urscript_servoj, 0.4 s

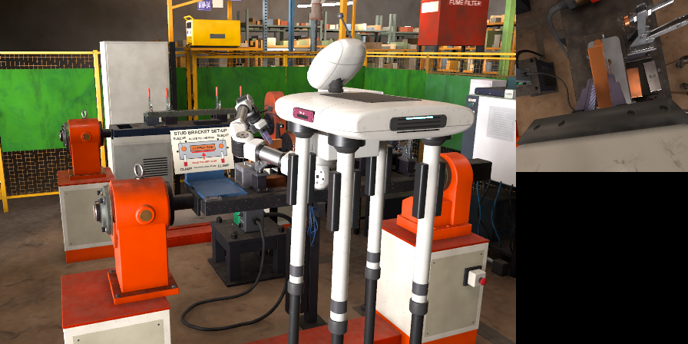R joints -41 100 70 67 60 94 55, 840 -43 1181, -1 -54 -84, -100 -1 1, 24. Torso joints 684. Base. Camera -1309 882 1602, 90 -36 -24, -37 -93 0
servoj([-0.7127, 1.7381, 1.2298, 1.1700, 1.0402, 1.6476, 0.9520])
rq_move(200)
set_torso([0.684])
set_base([0.000, 0.000, 0.0000])

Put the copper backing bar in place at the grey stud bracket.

servoj([-0.7279, 1.7045, 1.2391, 1.2123, 1.0481, 1.6233, 0.9541])
rq_move(254)
set_base([0.000, 0.000, 0.0001])
